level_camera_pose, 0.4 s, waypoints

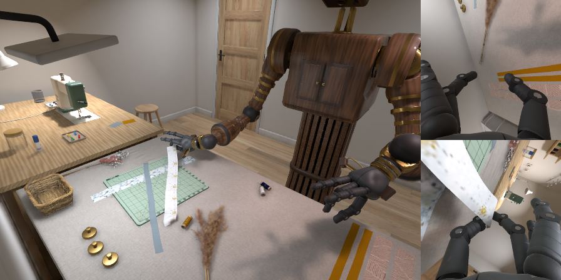R -184 603 1104, -82 35 46, -49 -84 -23, 0, tips 0 -9 145, 23 78 145, 0 6 149, -23 78 145. L 328 427 444, -68 70 -20, 67 71 22, 50, tips 0 35 145, 23 -102 129, 0 -33 147, -23 -103 129. Camera 687, 1 46 89, 100 -3 0
R454651526418535546451416477000t500500500i500500500m500500500r500500500 L582607361432570480567571522050t500500500i500500500m500500500r500500500

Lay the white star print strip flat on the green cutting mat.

R453656537420540545447418477000t500512495m500479489 L582607361432570480567571522051r500501501
